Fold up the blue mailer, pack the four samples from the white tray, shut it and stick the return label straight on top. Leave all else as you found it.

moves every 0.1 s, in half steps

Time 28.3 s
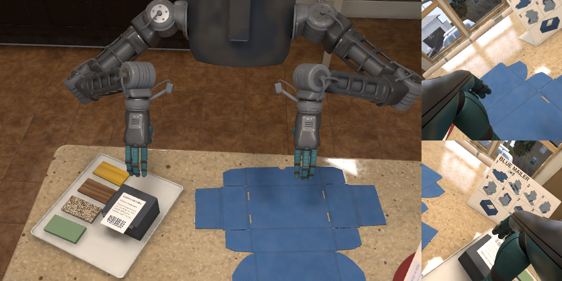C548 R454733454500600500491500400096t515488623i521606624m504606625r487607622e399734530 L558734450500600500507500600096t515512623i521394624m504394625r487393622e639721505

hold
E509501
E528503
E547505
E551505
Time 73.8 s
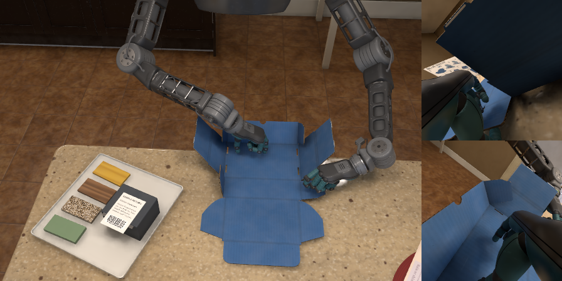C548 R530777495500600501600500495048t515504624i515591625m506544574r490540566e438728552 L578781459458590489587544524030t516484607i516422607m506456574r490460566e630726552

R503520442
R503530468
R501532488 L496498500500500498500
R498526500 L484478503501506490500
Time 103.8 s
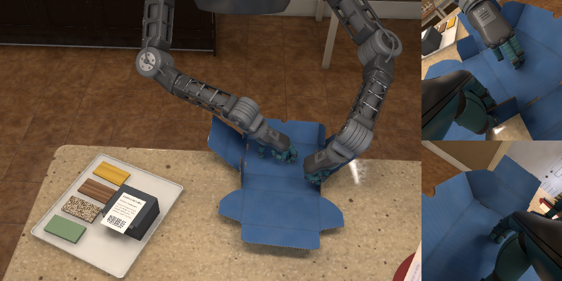C548 R550779491501600499598499480075t515501624i524591625m507590625r490540566e454728548 L581769462524597496596476485000t515460624i522447625m506448626r490457556e627708534

Rt500507500m499504501 L512484547464500505500
L510490547465500507500
Rt500507500m498503501 L508496545465500507500
Rm497501502 L508502543465500507500e568484568
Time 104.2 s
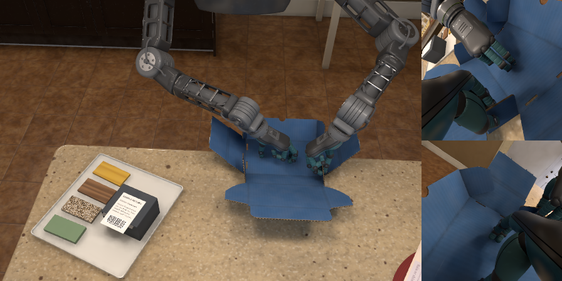C548 R550780491501600500598499480075t516502624i524591625m508593625r490540566e454728548 L583767469520594472597476491000t515461624i522447625m506449626r490457556e643708549

Rt499507501 L504506542465500507500t501475488m499514491
Rm497499502 L504508540463500507500
L503514538465500507500
Rm497498501 L505520536465500507500
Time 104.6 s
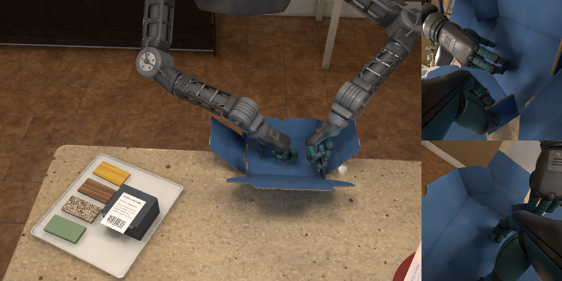C548 R550780491501600500598499480075t517502624i524591625m506593626r490540566e454728548 L583767474516584448598479497000t515461624i522448625m507450625r490457556e654704561

Rt497507501 L505526536466500505500
Rm498497501 L505532536466500505500
Rt496508500 L505536536466500505500
L507536530476500504500t505473488i499511495m498513493
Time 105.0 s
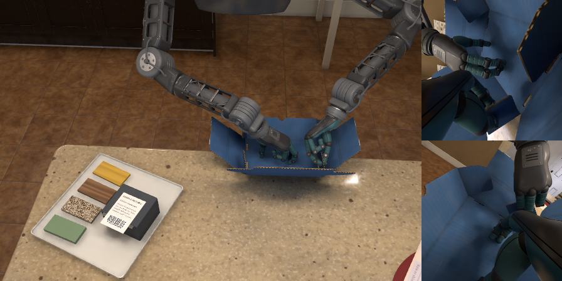C548 R550780491501600500598499480075t517502625i524591625m506593626r490540566e454728548 L583768477513568428599483502000t512462624i521449624m507450625r490457556e659702571

Rt495508500m499497500 L504532524
Rm499496500
Rt495508500
Rm499495500 L505526510
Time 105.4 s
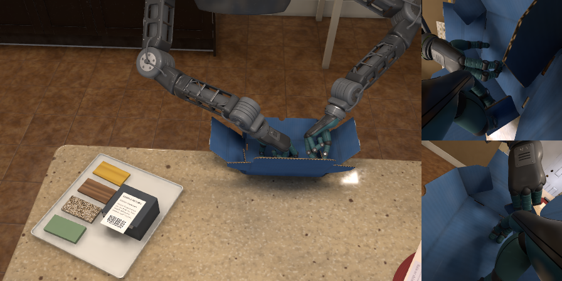C548 R550780491500600500598499479075t516502624i524591625m506593625r490540566e455728548 L583768478512566426599484502000t512461624i522448624m505450625r490457556e660702573

Rt495509500 L507526513506496499500
R490522503 L510528521506492499500
Rt494509500m500495501 L515528531506486499500
Rm500494501 L517530535506484497500
